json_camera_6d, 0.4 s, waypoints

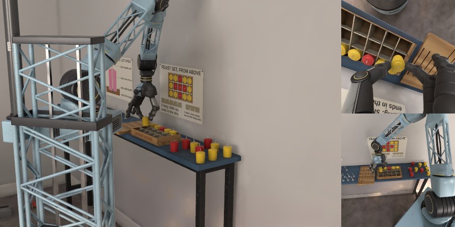R -127 11 2320, -2 97 22, -83 -14 53, 34, tips 0 -30 176, 30 95 176, 0 27 178, -30 106 171. Camera 609, 0 -98 -22
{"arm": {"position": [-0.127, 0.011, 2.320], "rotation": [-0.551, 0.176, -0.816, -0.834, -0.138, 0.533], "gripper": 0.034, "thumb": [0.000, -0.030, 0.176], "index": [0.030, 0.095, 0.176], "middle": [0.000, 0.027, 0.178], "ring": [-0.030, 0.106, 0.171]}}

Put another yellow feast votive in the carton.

{"arm": {"position": [-0.127, 0.037, 2.325], "rotation": [-0.551, 0.175, -0.816, -0.835, -0.139, 0.533], "gripper": 0.019, "thumb": [0.000, -0.022, 0.174], "index": [0.030, 0.096, 0.176], "middle": [0.000, 0.016, 0.175], "ring": [-0.030, 0.108, 0.171]}}
